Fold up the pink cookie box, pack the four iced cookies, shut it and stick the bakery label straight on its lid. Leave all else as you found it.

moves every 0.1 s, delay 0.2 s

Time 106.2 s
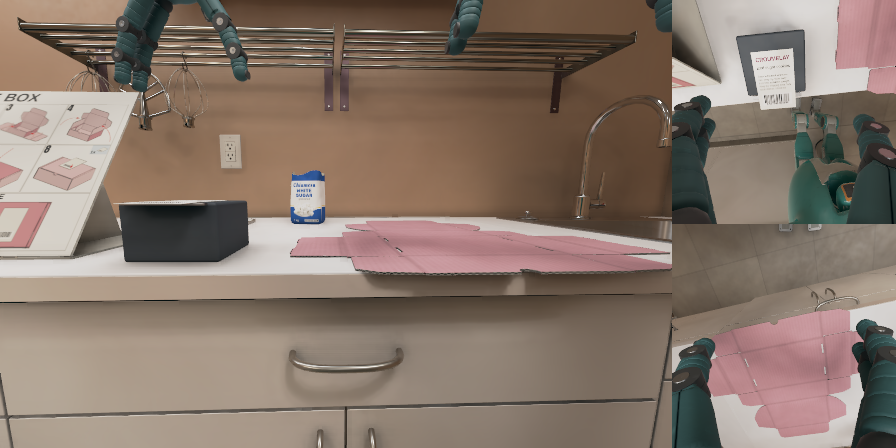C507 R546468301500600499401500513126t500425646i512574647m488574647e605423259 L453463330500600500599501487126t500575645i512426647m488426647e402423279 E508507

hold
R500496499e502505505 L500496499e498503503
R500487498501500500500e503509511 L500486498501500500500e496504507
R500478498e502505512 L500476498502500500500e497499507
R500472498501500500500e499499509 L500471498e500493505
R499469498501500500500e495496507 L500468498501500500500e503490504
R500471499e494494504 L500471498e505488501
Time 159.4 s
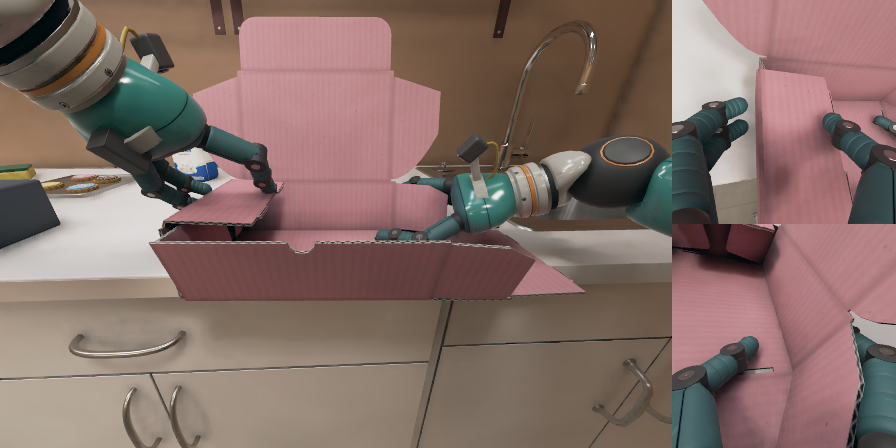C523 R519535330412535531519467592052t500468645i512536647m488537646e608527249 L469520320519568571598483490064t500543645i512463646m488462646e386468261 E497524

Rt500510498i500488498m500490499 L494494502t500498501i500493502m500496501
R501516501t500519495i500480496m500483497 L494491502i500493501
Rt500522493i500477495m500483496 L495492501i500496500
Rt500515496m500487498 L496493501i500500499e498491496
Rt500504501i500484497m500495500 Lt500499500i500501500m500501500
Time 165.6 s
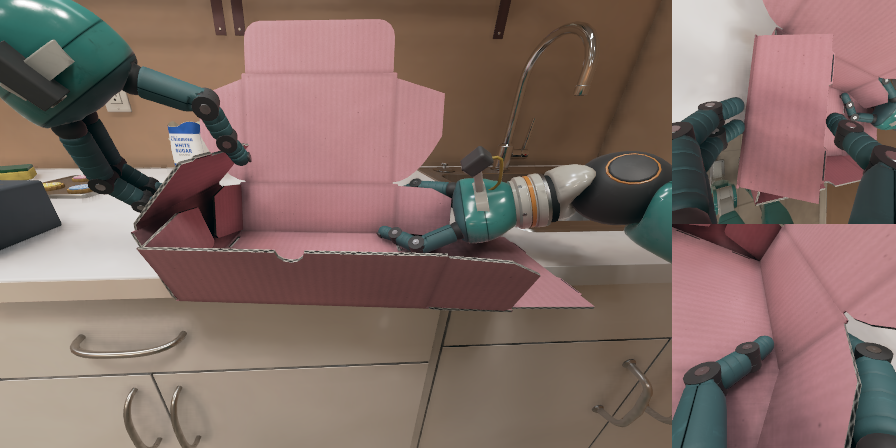C523 R519536331413531537519452586027t500482645i512526647m488526647e602536243 L464515311546577543584446507076t500548645i512456646m488454647e374462244 E497524

Lm500502500
Lm500503500
Lt500498500
Rt500498500i500495499m500498500 L500501500500500497500
Rt500502499i500492498m500495499 L498499500499500488500m500504500
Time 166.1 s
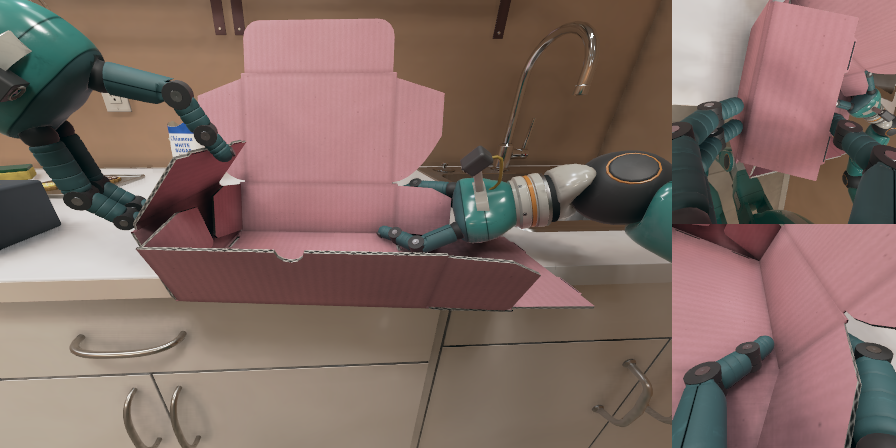C523 R519536330412531537519452586027t500482645i512526647m488526647e602536243 L463516308556575535576437515076t500547645i512455646m488453647e373463242 E497524

Rt500504498i500490497m500494498 L496498501499500480500
L494499502499500478500m500505500
R501512500505499500500t500504498i500489497m500495499 L493500503499499478500t500497500
Rt500503500m500497500 L494501503499499477500
L494502503500499477500m500506500
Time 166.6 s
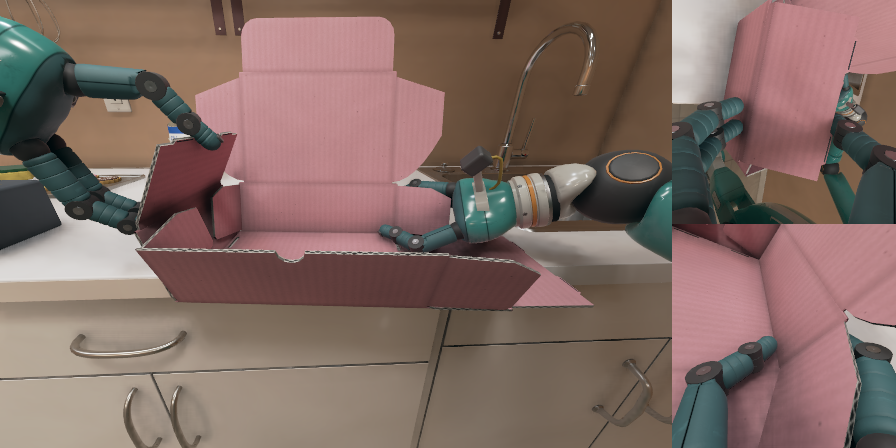C523 R519536330413532537519453586020t500486643i512525647m488520645e602536244 L462514308574558533556419515076t500547645i512455646m488453646e368469233 E497524

L494503503499499477500i500502500m500504500
Rt500502499i500488497m500498500 L495507503499499480500t500494500i500505500m500506500e500541487
L497516503500500488500t500490500i500507500m500508500
L501520499497501496500i500506500
L505517490489502498500t500491500i500502500m500503501
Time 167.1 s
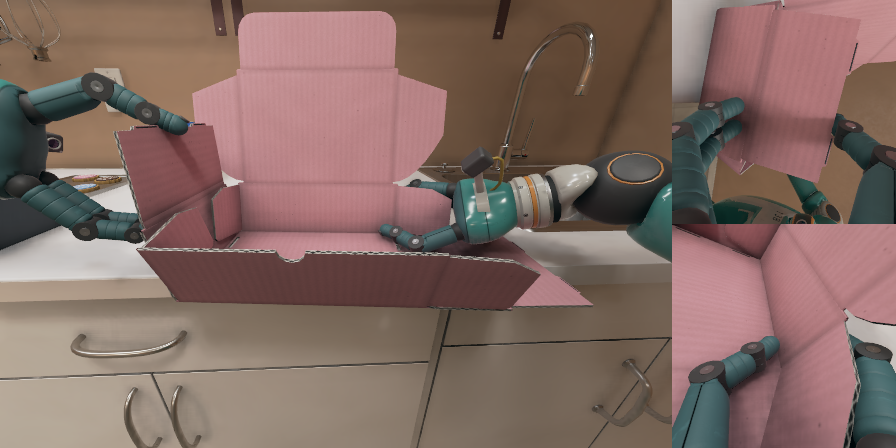C523 R520536330413532537518452586016t500488643i512525647m488517645e602536243 L459515308590527534523404516076t500549645i512458646m488453646e367488226 E497524

L507514481483503497500t500490501i500499501m500500501
L508512476480505497500t500488501i500497500m500498500
Rt500502500i500488497m500499500 L508510476480505498500t500488501i500494500m500497500
R501512501 L509508478480505498500t500484502
L509506480480505498500t500481502i500496500
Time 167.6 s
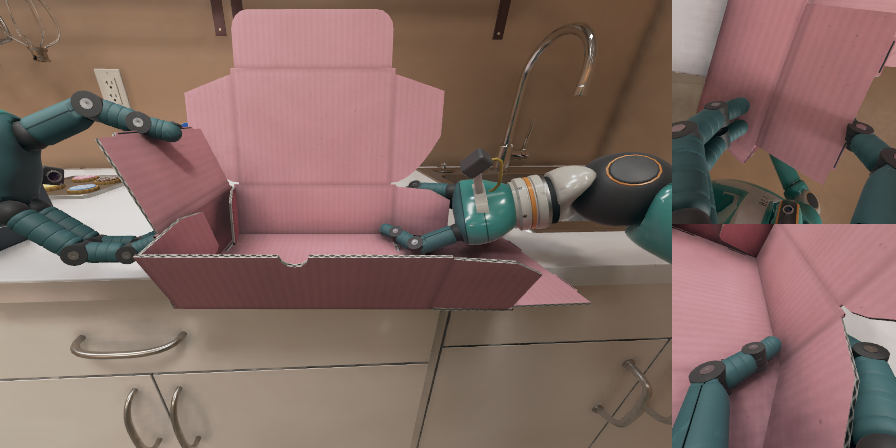C523 R519536330413532537518452586013t500489642i512522647m488516645e602536243 L460518301593527524517408536083t500559644i512460647m488457647e366485226 E497524

L509504483479506498500t500479502
Rt500502500i500488497m500498500 L509504486481505499500t500476502
L506499495490503499500t500492500
hold
Lt500501500
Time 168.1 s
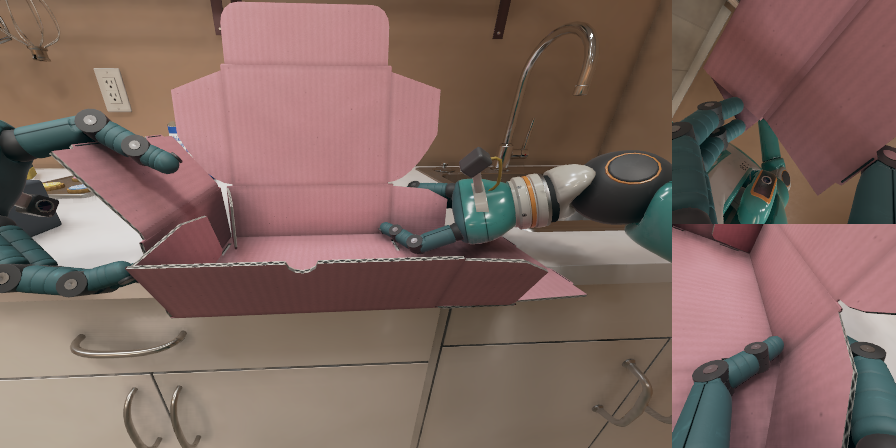C523 R519536330413532536518452586010t500491643i512520647m488515645e602536243 L463518293595528509517423561070t500542645i512455646m488455647e367483228 E497524

Lt500502501
Lt500502501
Lt500502500
Rt500503498i500488496m500498499 L501500500t500502500
Rt500506497i500485495m500495498 L498485498t500502500
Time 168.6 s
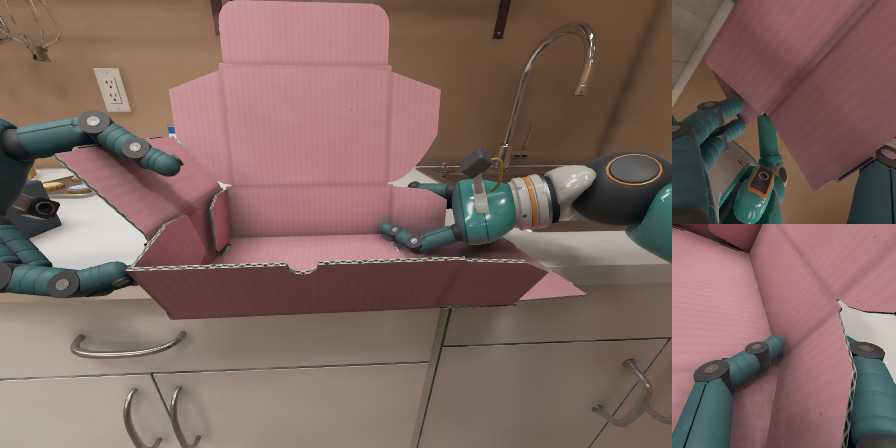C523 R519536330413532537518452586008t500491643i512520648m488513645e602536243 L464518292596528508517424563071t500543646i512455646m488455647e367483228 E497524

Rt500507497i500485495 L494469494
Ri500485495m500496499 L483469486502499502500t500501500
Ri500485495 L472480478504497503500
Ri500484495 L464492474505496503500
Rt500505499 L461499476506495503500
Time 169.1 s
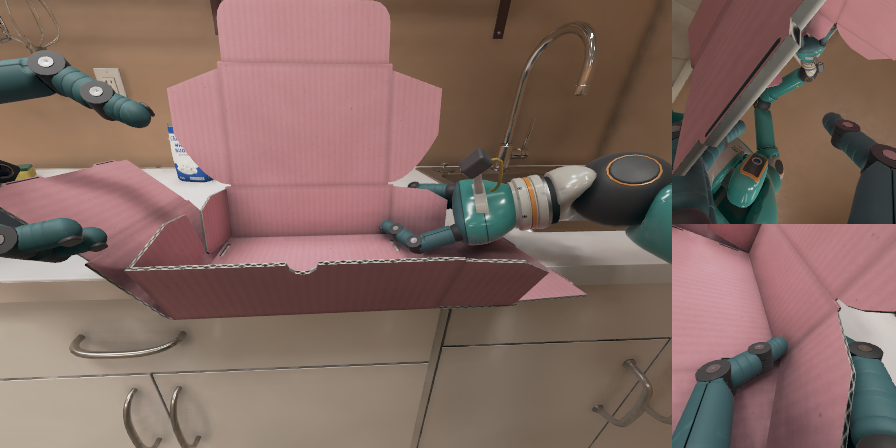C523 R519536330413532537518451585003t500495641i512519647m488510643e602536243 L458507287595530509518423562073t500545646i512455646m488455647e363470218 E497524

R501511503 L460508484509493506500
R501512506502500500500 L459515493513491508500
R501512508501500500500i500484494m500496499 L457520499515490509500
R500512509 L457522501515490509500e509477490
R500512508500499500500 L457522501515490509500
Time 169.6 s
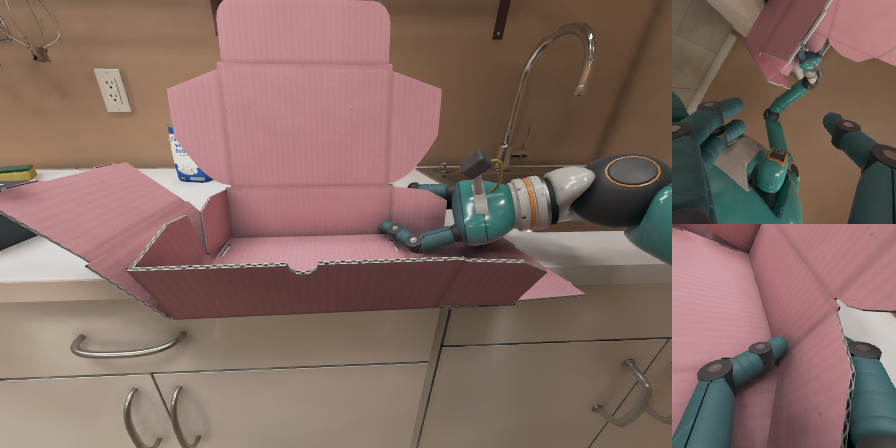C523 R519536331413532537519451585002t500495642i512519648m488509644e601536244 L437509278589536528519415550073t500546646i512455646m488455647e368444203 E497524

R500513508 L460521501514490508500
L473515501509493506500
hold
L499502502
hold
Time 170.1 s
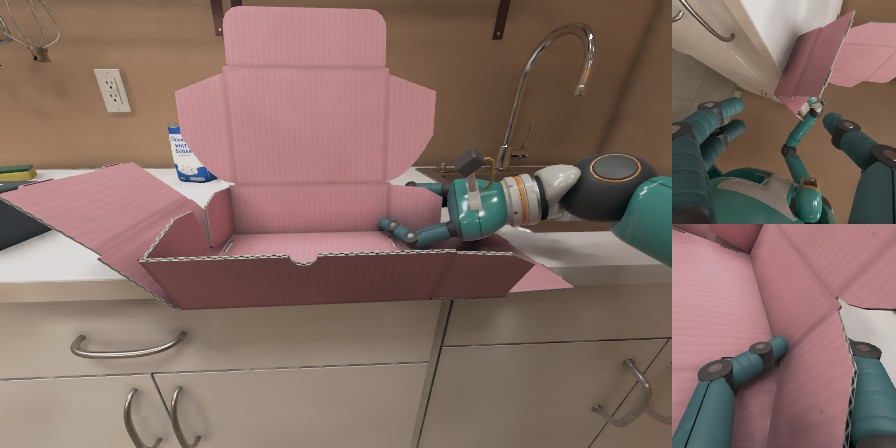C523 R519537333412532536518453586002t500495642i512519648m488509644e601535246 L418518278578538550523409533073t500546646i512455646m488455647e369440200 E497524

hold
hold
L501500503
L501499504
hold
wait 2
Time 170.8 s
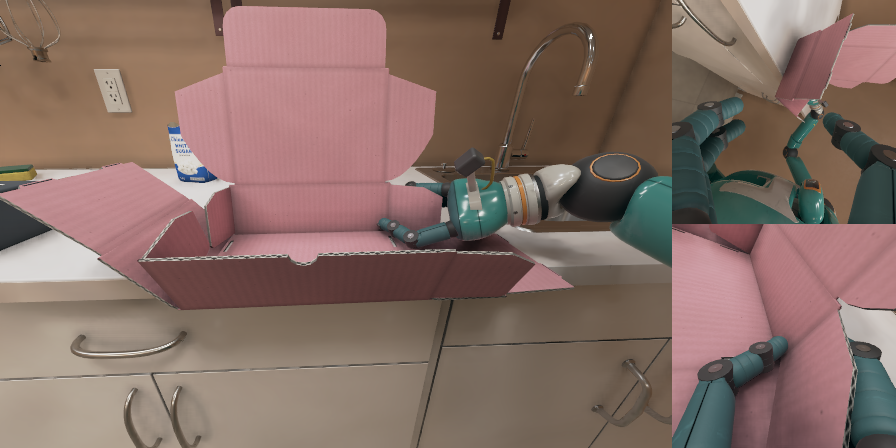C523 R519537333412532536518453586002t500495642i512519648m488509644e600535246 L418518279578538550523409533073t500546646i512455646m488455647e369441200 E497524

R501512502 L513515507497500492500
R501512501 L526528513493500483500
R500512500 L531533517491500479500
R501512499 L532528519491500481500
R501512499 L535513522494499488500
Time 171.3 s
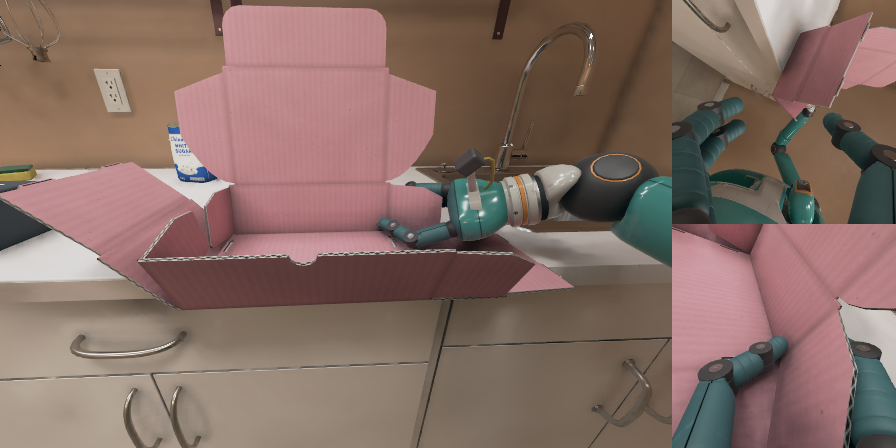C523 R519537333412532536518453586002t500495642i512519648m488509644e601535246 L427527283585526547505409540073t500546646i512455646m488455647e363459205 E497524

L535499523
L528489515499501499500
L520486505497503499500
L519485499495505499500
Ri500484495m500498499 L521485498494506498500
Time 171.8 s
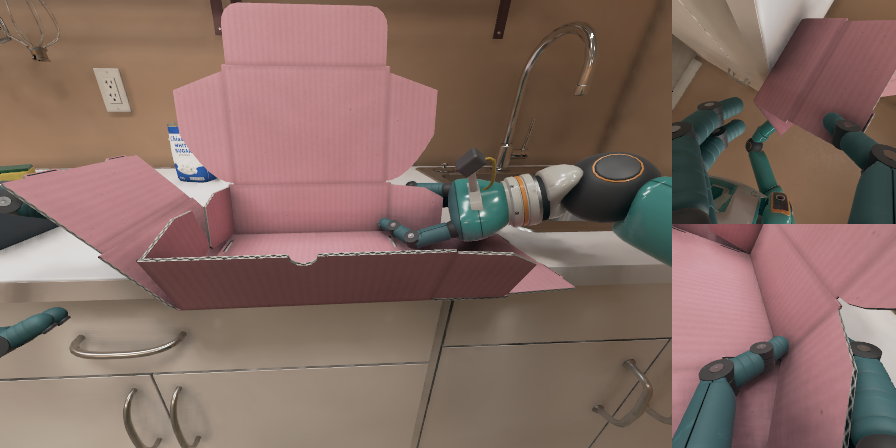C523 R519537333412532536518452586002t500496642i512519648m488509644e601535245 L443526291588518544495412547073t500546646i512455646m488455647e362473212 E497524

L524486498494507497500
Rt500503498 L525488498494507497500
L526491499493507497500e503502517
L526493500493507498500
L524496501494507498500t500501500
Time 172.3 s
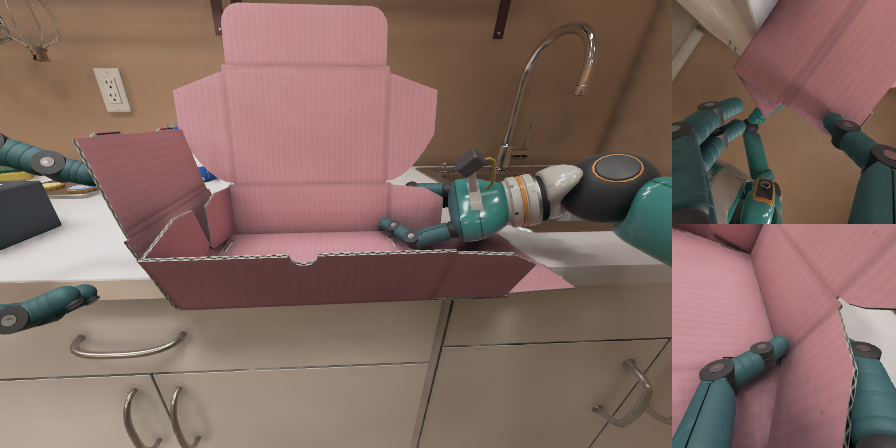C523 R519537333412532536518453586002t500496642i512519648m488510644e601535245 L454520289593518532497417556073t500546646i512455646m488455647e363472216 E497524

L521498501494506497500
L512499501
hold
L501500501500501500500
Lt500500499
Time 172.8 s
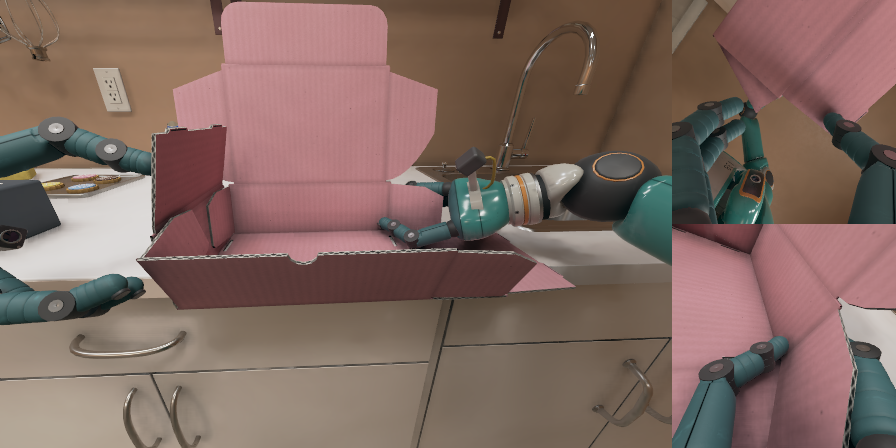C523 R519536333412532536518453586002t500496642i512519648m488510644e601535245 L464518289596517521500423563074t500546646i512455646m488455647e365475224 E497524

hold
L500501501
hold
hold
L500501500t500500501
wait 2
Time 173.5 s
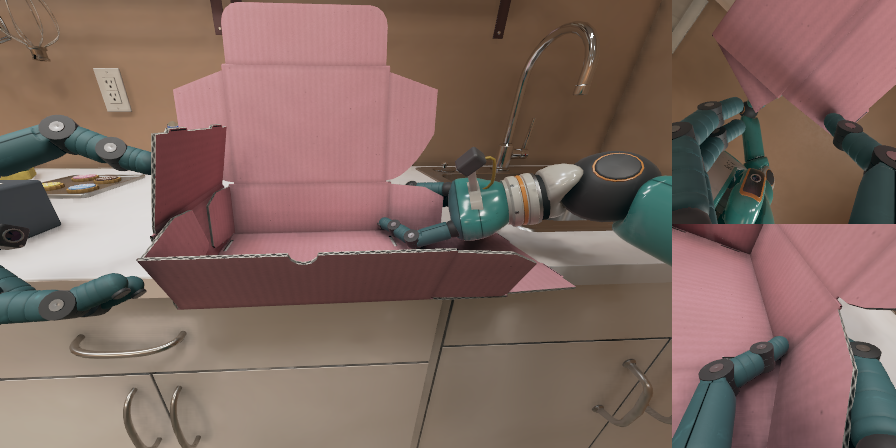C523 R519536333412532536518453586002t500496642i512519648m488510644e601535245 L464518289596517521500423563074t500547645i512455646m488455647e365475225 E497524

Lt500499500
Lt500499500
R501512499 L503501502499498499500
R501512498 L509501505496496497500t500499500
R501512497 L512500510493496497500
R501512496 L509498515489497501500
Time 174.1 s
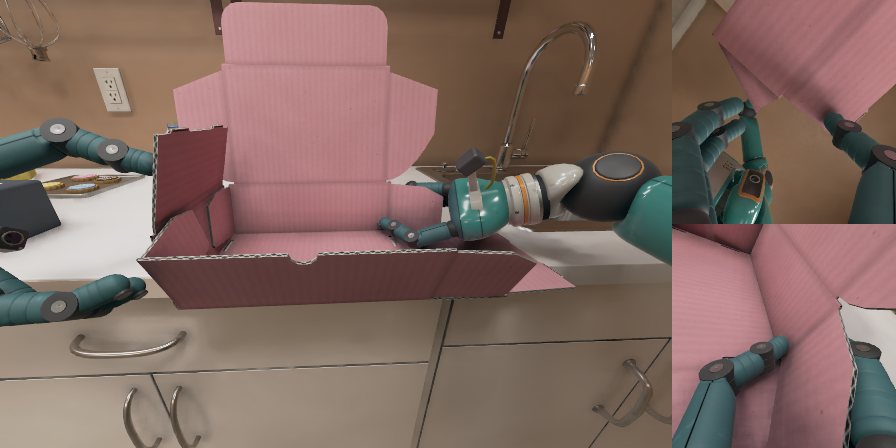C523 R519536333412532536518452586002t500496642i512519648m488510644e601535245 L465518289596516523497424565074t500546646i512455646m488455647e365477225 E497524

L507497517485499506500
R501512496 L507498516484500510500
L509500514483501513500
Rt500502499i500485495 L511502512482503517500i500502500
Rt500501499m500498500 L511504511481504518500e521468534
